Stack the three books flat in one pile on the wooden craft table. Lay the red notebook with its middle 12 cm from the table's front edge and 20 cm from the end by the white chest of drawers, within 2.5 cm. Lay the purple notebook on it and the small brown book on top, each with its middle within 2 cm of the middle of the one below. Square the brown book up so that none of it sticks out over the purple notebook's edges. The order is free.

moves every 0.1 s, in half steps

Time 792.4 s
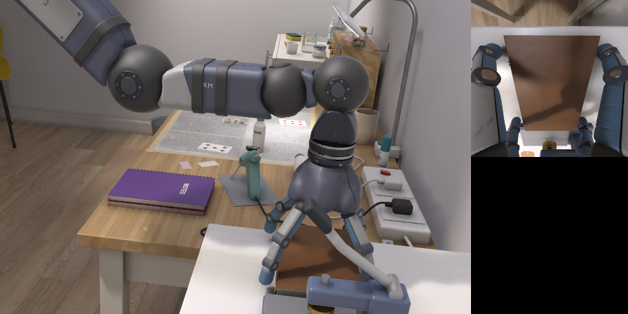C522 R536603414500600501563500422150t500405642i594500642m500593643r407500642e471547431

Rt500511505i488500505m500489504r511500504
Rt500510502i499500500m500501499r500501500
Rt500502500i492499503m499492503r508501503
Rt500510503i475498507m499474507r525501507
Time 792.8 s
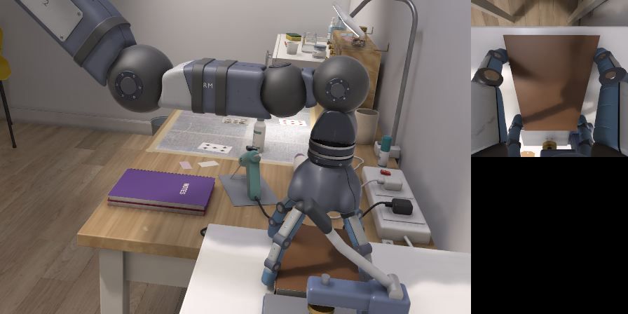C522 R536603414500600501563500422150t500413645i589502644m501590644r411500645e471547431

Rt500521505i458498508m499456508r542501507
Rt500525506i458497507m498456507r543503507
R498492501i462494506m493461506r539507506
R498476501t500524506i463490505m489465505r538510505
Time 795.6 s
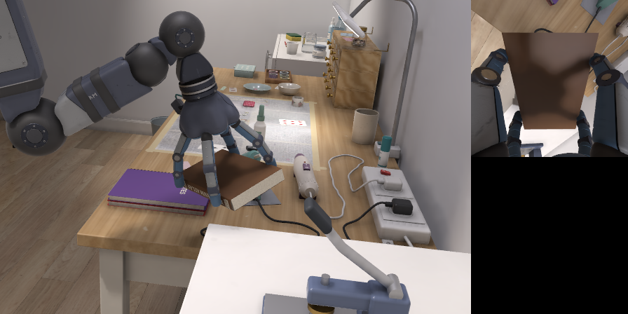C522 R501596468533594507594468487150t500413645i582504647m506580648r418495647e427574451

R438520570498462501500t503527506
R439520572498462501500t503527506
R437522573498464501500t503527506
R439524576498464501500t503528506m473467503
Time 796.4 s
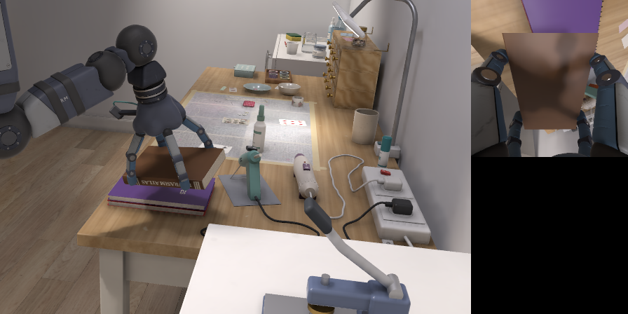C522 R475607501525595520587469539150t500414645i582504647m506581648r418496647e413576450

R469530579494472509500t503528505
R483528567486478516500t503528506i466474503
R491524557480482520500t503528506
R498522546478486521500t503528506
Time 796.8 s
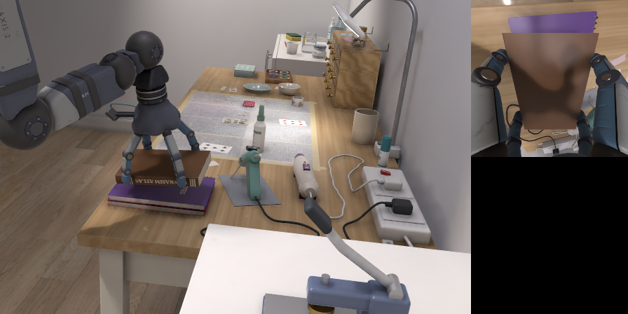C522 R470613516513598513581482556150t500414645i582504647m506581648r418496647e421574460

R501524539477488519500t503528506
R503530531482492516500t503528505
R503538524489494509500t503528505
R502538511494496506500t503528505
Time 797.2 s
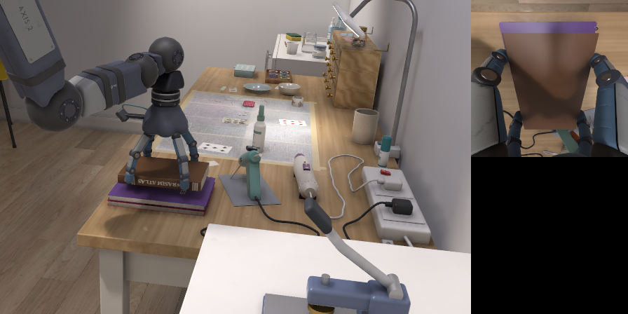C522 R470620522501600500578499563150t500414645i582504647m506581647r418496647e429570471

R500530504t503528506
R501518502t504528506
Rt504529506i465474503
Rt504529506
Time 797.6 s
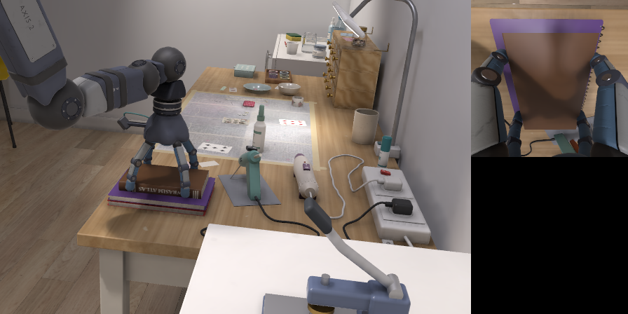C522 R470624523499600500578500563150t500414645i582504647m506581647r418496647e429570471

R499506498t504529506
R500498500500500500500t504529506
Rt504529506
R500500500t504529505
Rt504529505
Rt504529506
R500498500t504529506
Rt504529505
Rt504529505
Rt504529505
R500500500t502518505i474488505m487474505r528512505
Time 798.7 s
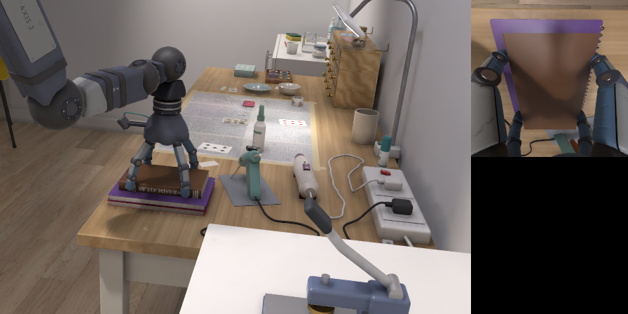C522 R470624523499600500577500563150t500414646i582505647m506581647r418496647e429570471

Rt501504502i495497502m497495502r506503502
Rt500499500i500499500m500501500r499500500
Ri501499500
Rt500499500m499500500r499501500
Ri500498500m498500500
Rt500498500i502498500m498502500r498502500
Ri502497500r498502500
Rm498502500r498503500
hold
R500496500t500499499i500499499m499501499r499502499
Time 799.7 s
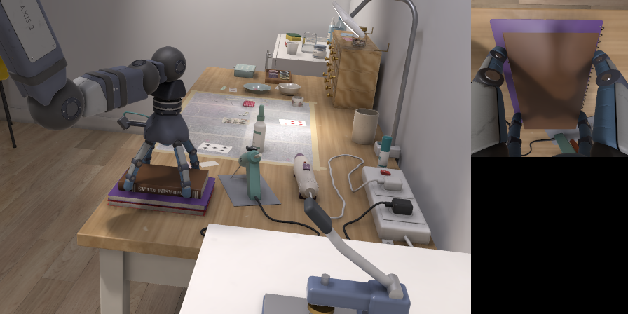C522 R470624523499600500578500563150t500409645i588504646m506586646r412496646e429570471

R500486500499500498500t500496497i505497497m496506497r495503497
R498470497501500497500t500493495i510496493m495511493r490504493
R494450494511500491500t500492494i512497492m496512492r489502492
R485440491519500485500t500492494i512499492m498512492r489501492
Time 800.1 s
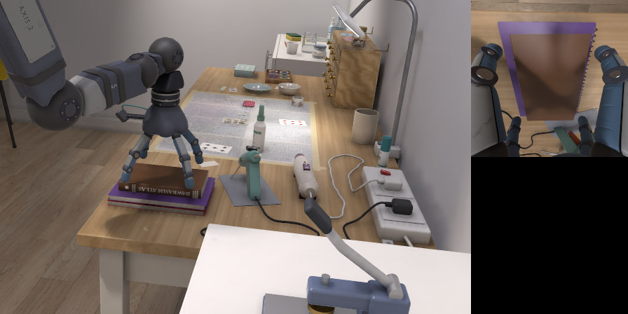C522 R470617523503600503577496563150t500403640i595500641m501595641r404500641e428571470

R474446485526500481500t500491493i512500493m499512493r489500493
R467452481528500480500t500490492i512500493m500512493r488500493
R454452472524500482500t500490491i512500492m500512492r488500492
R446454470520500487500
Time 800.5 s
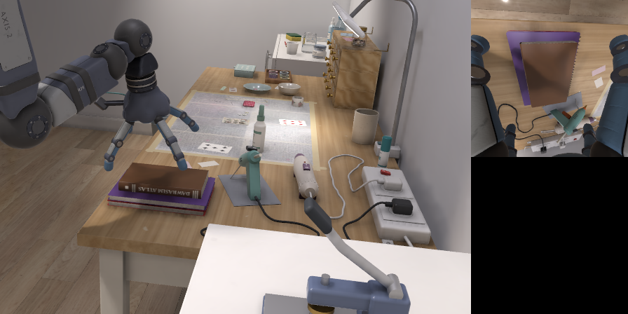C522 R463606519516596521575474560150t500391630i610500632m500610632r390500632e417575457

R444462471i504500497
R455472477504500500500
R476486489501500502500
hold
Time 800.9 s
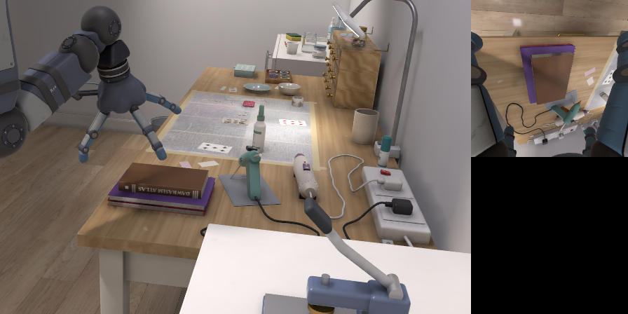C522 R454600514519595527575469559150t500388627i614500629m500614629r388500630e412576450

hold
hold
hold
hold
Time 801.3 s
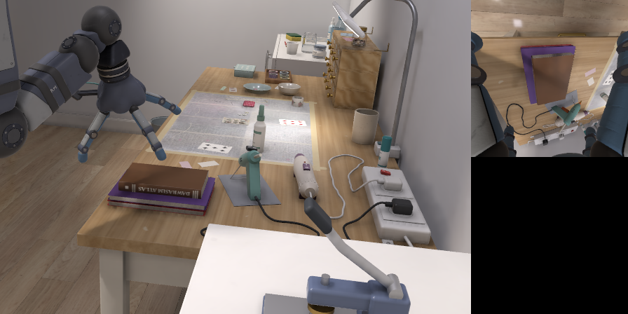C522 R454600514518595526575469559150t500388627i614500629m500614629r388500630e412576450

hold
hold
hold
hold
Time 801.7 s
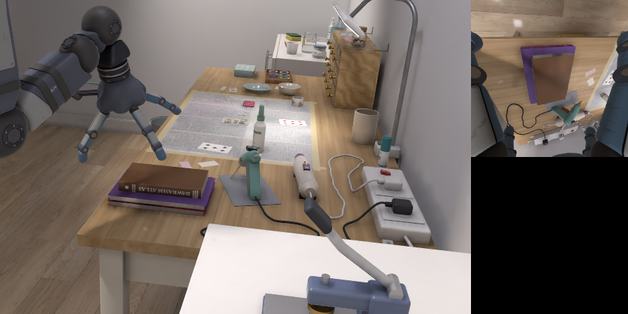C522 R454600514518595526575469559150t500388627i614500629m500614629r388500630e412576450

hold
hold
hold
hold
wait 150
done
